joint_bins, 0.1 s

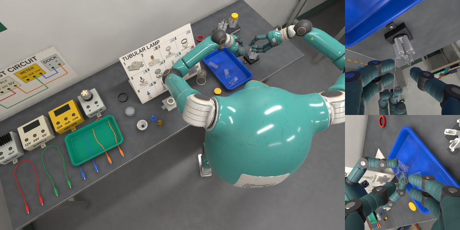R joints 56 60 -38 108 -86 60 -25, 483 -96 187, 20 69 -70, -18 -67 -72, 18, tips 0 -18 146, 12 17 147, -12 17 146. L joints 57 32 -38 102 -115 65 56, 501 -48 155, 27 -69 -67, 94 5 33, 21, tips 0 19 145, 12 -19 146, -12 -20 147. Torso joints 479. Base. Camera -281 307 1074, 39 4 -92, -1 -100 -5

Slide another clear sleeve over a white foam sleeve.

128 126 127 127 126 127 128 35 128 128 128 128 128 128 128 128 128 128 128 128 128 128 128 128 38 128 128 128 128 128 128 128 128 128 128 128 128 128
